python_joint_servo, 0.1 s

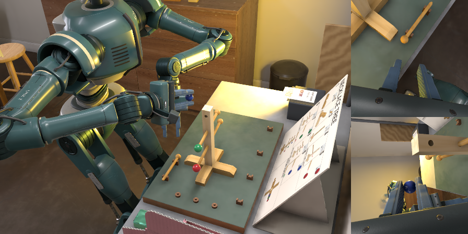R joints 53 85 -55 130 -44 28 23, 401 -159 264, 38 87 -29, 12 -36 -92, 21. L joints 70 9 -87 116 -124 77 40, 317 -120 88, 18 -41 -89, -92 -40 0, 30. Torso joints 385. Base. Camera 778 -986 853, -37 72 -58, 91 41 -6
right.servo_j([0.930, 1.481, -0.961, 2.273, -0.769, 0.489, 0.396])
right.gripper.move(0.021)
left.servo_j([1.228, 0.158, -1.519, 2.030, -2.172, 1.350, 0.697])
left.gripper.move(0.030)
torso.move(0.385)
base.move(0.000, 0.000, 0.000)

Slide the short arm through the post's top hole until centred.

right.servo_j([0.792, 1.564, -0.940, 2.200, -0.278, 0.502, -0.062])
right.gripper.move(0.000)
left.servo_j([1.222, 0.114, -1.521, 1.908, -2.168, 1.303, 0.630])
